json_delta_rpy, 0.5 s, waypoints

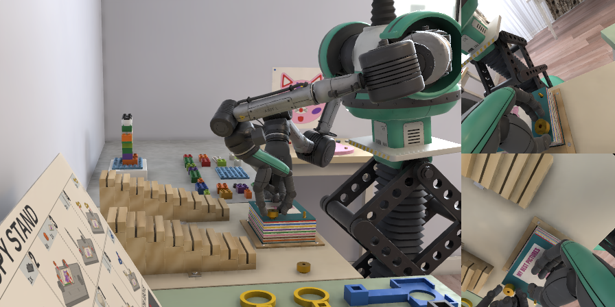R 365 156 94, 14 93 -35, 0 -35 -94, 14, tips 15 32 124, 21 61 125, 4 62 125, -13 62 121, -28 64 110. L 386 252 77, 0 1 -100, 96 28 1, 29, tips 16 -25 124, 24 -69 125, 6 -69 125, -10 -42 58, -22 -41 52. Base. Camera 664 1334 391, -17 -97 -17, -99 17 1

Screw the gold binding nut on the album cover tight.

{"right": {"position": {"x": -0.2, "y": -0.5, "z": -4.9}, "rotation": {"roll": 0.4, "pitch": 0.0, "yaw": 0.0}, "grip": 0.19, "thumb": {"thumb_x": 0.0, "thumb_y": 0.7, "thumb_z": 0.0}, "index": {"index_x": 0.0, "index_y": 0.1, "index_z": 0.0}, "middle": {"middle_x": -0.6, "middle_y": 7.7, "middle_z": 0.9}, "ring": {"ring_x": 0.0, "ring_y": -0.2, "ring_z": 0.0}}, "left": {"position": {"x": -0.8, "y": -0.2, "z": -1.0}, "rotation": {"roll": -0.7, "pitch": 0.2, "yaw": 58.4}, "grip": 0.32, "thumb": {"thumb_x": -1.0, "thumb_y": 1.0, "thumb_z": 0.0}, "index": {"index_x": 0.0, "index_y": -1.6, "index_z": 0.7}, "middle": {"middle_x": 0.1, "middle_y": -0.6, "middle_z": 0.0}, "ring": {"ring_x": -0.2, "ring_y": 1.7, "ring_z": 7.0}, "little": {"little_x": 0.1, "little_y": 0.6, "little_z": 5.5}}, "base": {"forward": 0.1, "left": 0.0, "turn_left": 0.0}}
